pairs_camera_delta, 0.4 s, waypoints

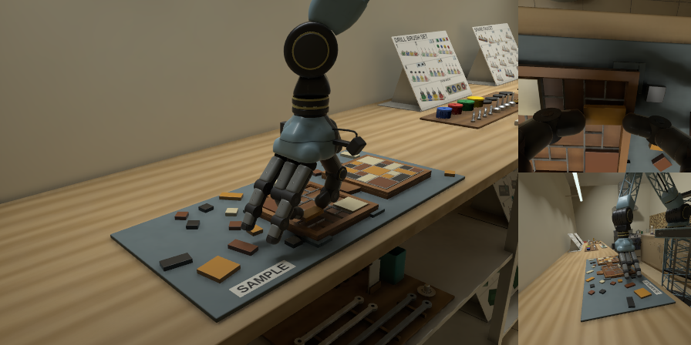R 89 68 774, 3 94 34, -75 25 -62, 38, tips 0 -32 158, 30 115 165, 0 29 161, -30 115 164. Camera 376, -3 -94 -35

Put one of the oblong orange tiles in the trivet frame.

position x=-1 y=+2 z=+0 rotation rx=+0.0 ry=-0.2 rz=+0.1 grip=-15 thumb thumb_x=+0 thumb_y=+1 thumb_z=+0 index index_x=+0 index_y=+1 index_z=-1 middle middle_x=+0 middle_y=-3 middle_z=-1 ring ring_x=+0 ring_y=+1 ring_z=+0
